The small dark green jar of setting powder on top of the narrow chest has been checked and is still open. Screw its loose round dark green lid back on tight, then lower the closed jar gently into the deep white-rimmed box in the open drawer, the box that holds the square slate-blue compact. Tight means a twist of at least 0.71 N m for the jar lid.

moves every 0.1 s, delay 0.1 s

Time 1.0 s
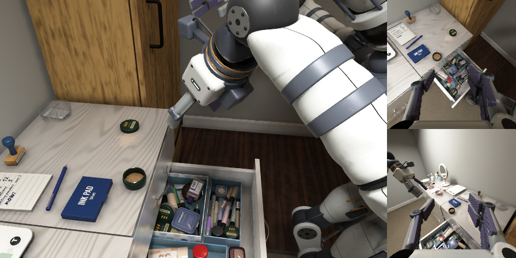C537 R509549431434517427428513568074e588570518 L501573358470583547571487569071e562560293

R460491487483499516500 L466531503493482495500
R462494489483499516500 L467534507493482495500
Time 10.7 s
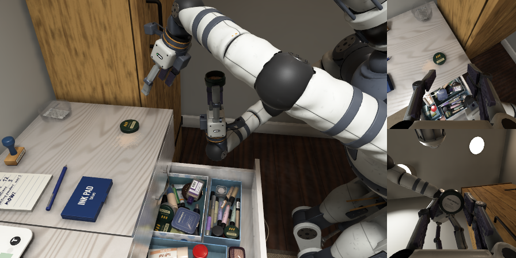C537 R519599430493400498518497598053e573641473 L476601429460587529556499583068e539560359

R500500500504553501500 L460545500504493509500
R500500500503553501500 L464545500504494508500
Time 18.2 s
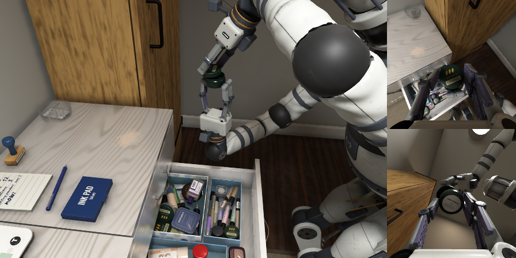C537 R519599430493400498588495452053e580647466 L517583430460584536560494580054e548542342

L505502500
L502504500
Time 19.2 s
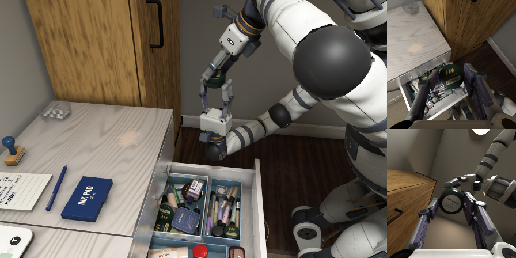C537 R519599430493400498588495452053e580647466 L519586430460584536560494580054e548542342

hold
R500499499499487500500
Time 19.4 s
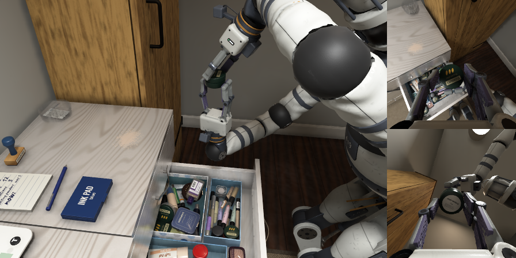C537 R519599430493400498588495452053e580647466 L519586430460584536560494580054e548542342

R500499499498473499500
R500499500497458499500
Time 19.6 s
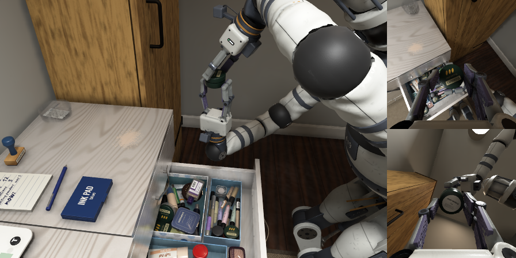C537 R519599430493400498592495461053e579646467 L519586429460584536560494580054e548542342

R500499500497449499500
R500499500497444499500
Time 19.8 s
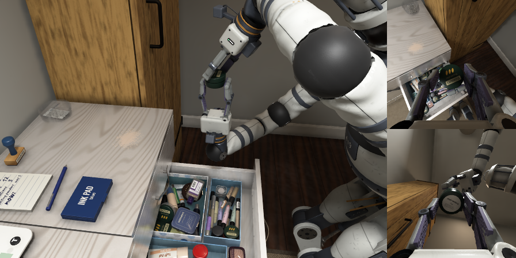C537 R519599430493400498599493490053e578645469 L519586429460584536560494580054e548542342

R500499500497443499500
R500499500496443499500
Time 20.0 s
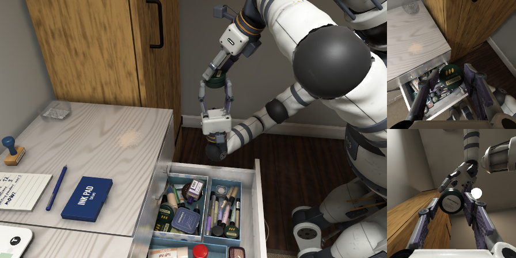C537 R519599430493400498596493528053e576643471 L519586429460584536560494580054e548542342

R500499500496443499500
R500499500496443499500
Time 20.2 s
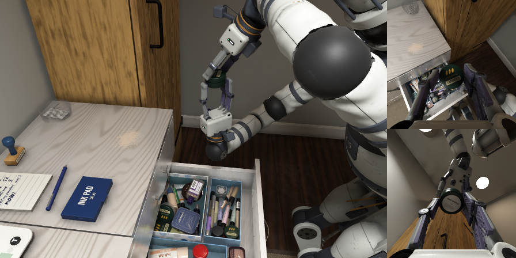C537 R519599430493400499578493562053e574641473 L519586430460584536560494580054e548542342

R500499500497443499500
R500499499497443500500
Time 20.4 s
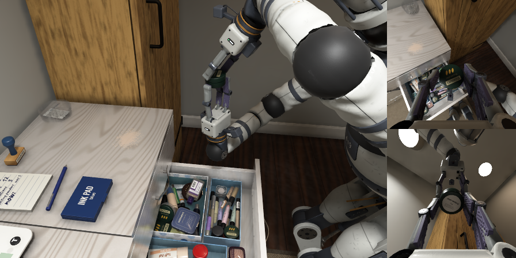C537 R519599430493400499549495587053e572639474 L519586430460584536560494580054e548542342

R500499499496443500500
R500499499496443499500
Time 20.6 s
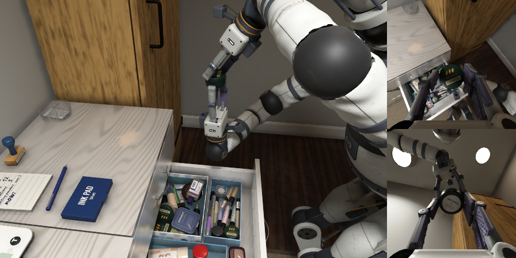C537 R519599430493400498512497599053e571637475 L519586429460584536560494580054e548542342

R500499500497442499500
R500499500497443500500
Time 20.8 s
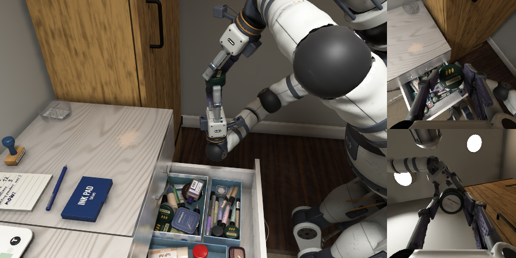C537 R519599430493400499474501597053e569636476 L519586429460584536560494580054e548542342

R500499500496443500500
R500499499496443499500
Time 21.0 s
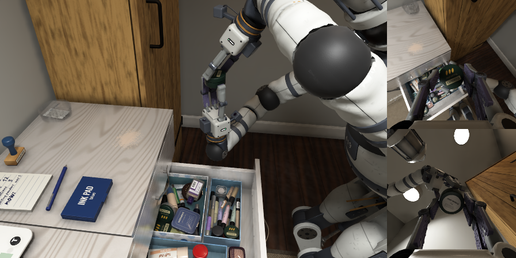C537 R519599430493400498440503580053e568634476 L519586429460584536560494580054e548542342

R500499500496443499500
R500499500497443499500e497496502
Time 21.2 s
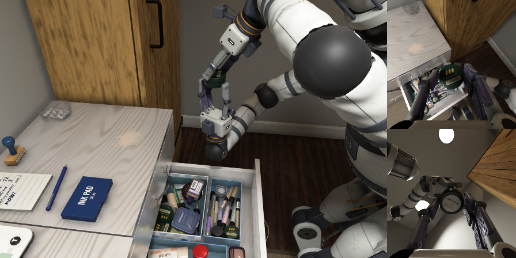C537 R519599430493400498414505551053e566632477 L519586429460584536560495580054e548542342

R500499500496442500500
R500499500496442499500e499499500
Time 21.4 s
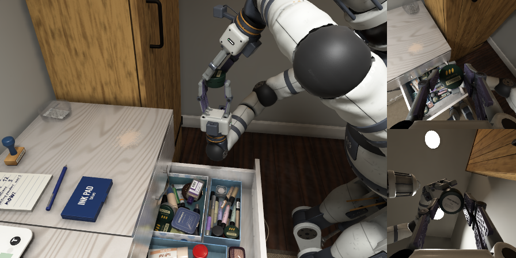C537 R519599430493400498401507515053e566632477 L519586430460584536560494580054e548542342

R500499499496442499500e500501500
R500499500496443499500
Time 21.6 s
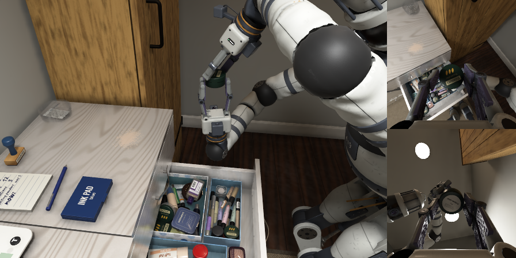C537 R519599430493400498403507476053e566631477 L519586429460584536560495580054e548542342

R500499500496443499500e501501499
R500499500496443499500
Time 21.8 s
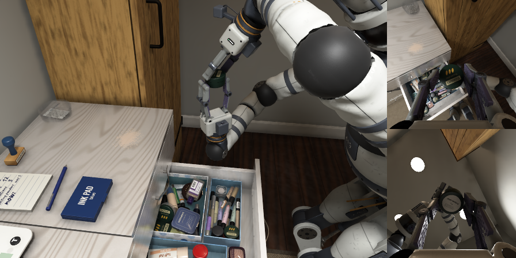C537 R519599430493400498420507441053e566631477 L519586429460584536560495580054e548542342

R500500500496443499500e501501499 L500501500
R500500499496442499500e500501500
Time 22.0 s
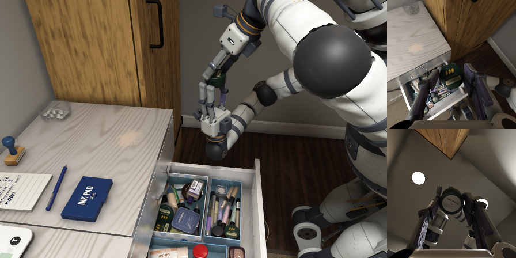C537 R519599430493400498448506415053e566631477 L519586430460584536560495580054e548542342

R500499500496444499500
R500498500496451499500
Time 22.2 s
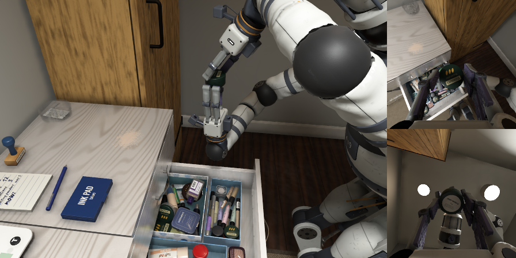C537 R519599430493400498484503401053e566631477 L519586429460584536560495580054e548542342

R500499500497461499500
R500499500498471500500
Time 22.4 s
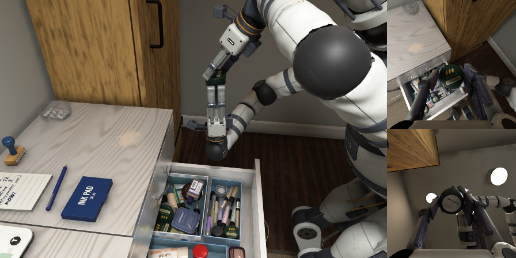C537 R519599430493400498515501401053e565630478 L519586429460584536560495580054e548542342

R500499500498479500500
R500499500499488500500
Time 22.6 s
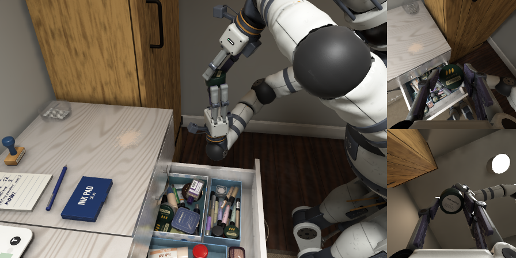C537 R519599430493400498533500406053e564629478 L519586429460584536560494580054e548542342

hold
hold
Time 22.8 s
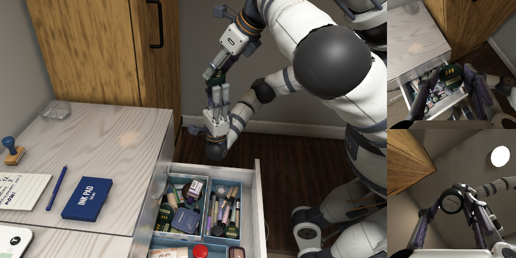C537 R519599430493400498539500408053e564629478 L519586429460584536560494580054e548542342

hold
R500499500499496500500 L500501500500501500500
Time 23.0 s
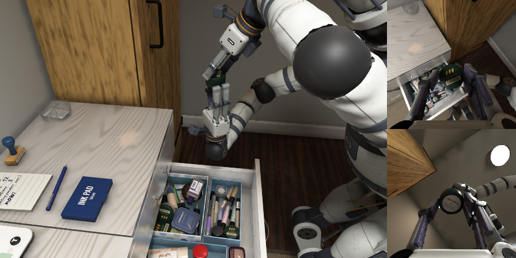C537 R519599430493400498540500408053e564629478 L519586429460584536560494580054e548542342

R500499500499491500500 L500501500501502500500
R500499500499488500500 L500501500501503500500
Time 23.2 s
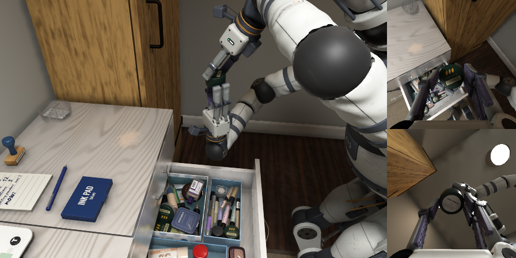C537 R519599430493400498544499410053e564629478 L519586429460584536560494579054e548543341

R500499500499488500500 L500500500501503500500
R500499500498488500500 L500500500500503500500
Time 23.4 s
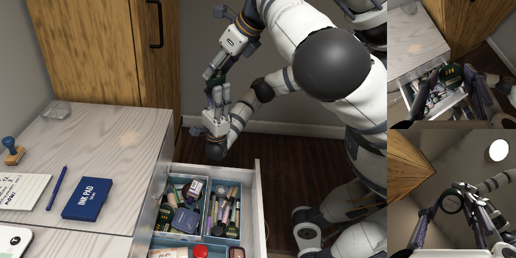C537 R519599430493400497552499414053e564628478 L519586429461584537562494578054e547543341

R500499500498488500500 L500500500500503500500
R500500500499488500500 L500501500501504500500
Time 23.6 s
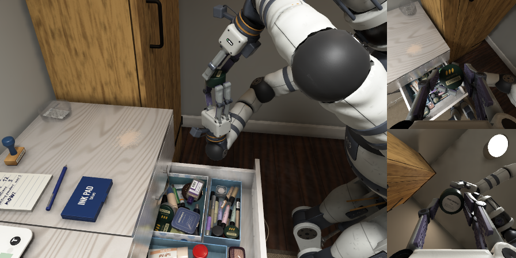C537 R519599430493400498558498418053e563628477 L519586429461584538563495577054e547543341

R500499500499488500500 L500501500501504500500
R500499500499491500500
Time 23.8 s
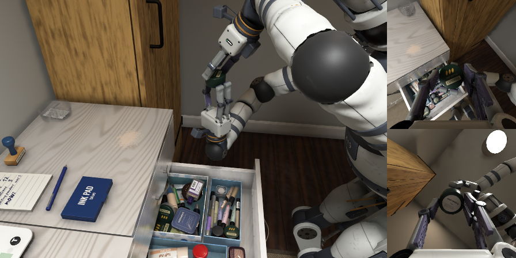C537 R519599430493400497563498423053e563628478 L519586429462584539564494576054e547544340

hold
hold
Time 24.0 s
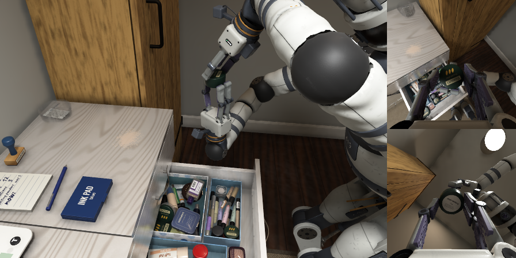C537 R519599430493400498565498424053e563628478 L519586429462584539564494576054e547544340

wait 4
R500498500
hold
hold
L500501500501507500500
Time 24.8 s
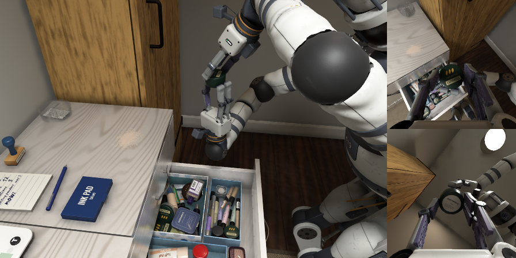C537 R519599430493400498565497424053e563628478 L519586429462584539564494576054e547544340

L500501500501511500500
L500501500501510500500
